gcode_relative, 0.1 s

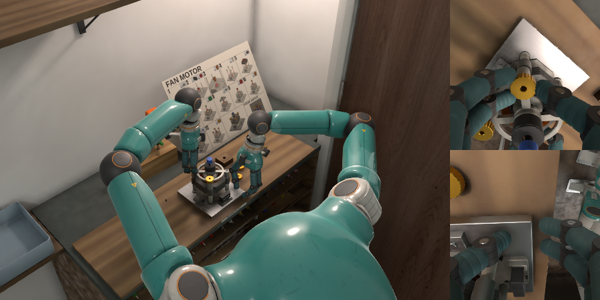R 448 -163 42, -3 27 -96, -98 -20 -2, 26, tips 0 -22 145, 12 21 146, -12 22 147. L 536 -43 134, -1 0 -100, 74 -67 -1, 16, tips 0 17 145, 12 -16 147, -12 -16 146. Base. Camera -371 440 1046, 64 -42 -64, -56 -83 -1

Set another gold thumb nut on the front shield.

T1 G91 G1 X0.0 Y0.0 Z0.0 A0.0 B0.0 C0.0 S36.1
T2 G91 G1 X0.0 Y0.0 Z0.0 A0.0 B0.0 C0.0 S17.6
T2 M100 (thumb) 0.0 3.2 1.0
T2 M100 (index) 0.0 -4.5 0.5
T2 M100 (middle) 0.0 -4.1 0.5
